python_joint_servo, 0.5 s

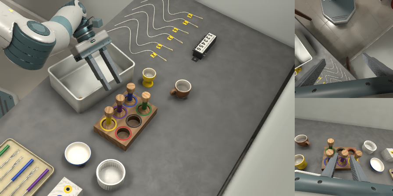R joints 68 54 -104 108 -152 102 130, 572 -505 150, 28 -73 -63, -91 -41 7, 40. L joints 109 13 -116 97 107 -67 76, 585 6 321, 0 0 -100, 0 100 0, 128. Torso joints 864. Camera 271 -1283 1182, 30 53 -80, 92 -38 9
right.servo_j([1.187, 0.935, -1.811, 1.888, -2.644, 1.773, 2.276])
right.gripper.move(0.040)
left.servo_j([1.906, 0.220, -2.032, 1.691, 1.874, -1.168, 1.334])
left.gripper.move(0.128)
torso.move(0.864)

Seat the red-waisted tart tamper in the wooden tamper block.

right.servo_j([1.352, 0.940, -1.770, 1.854, -2.183, 1.661, 1.561])
right.gripper.move(0.026)
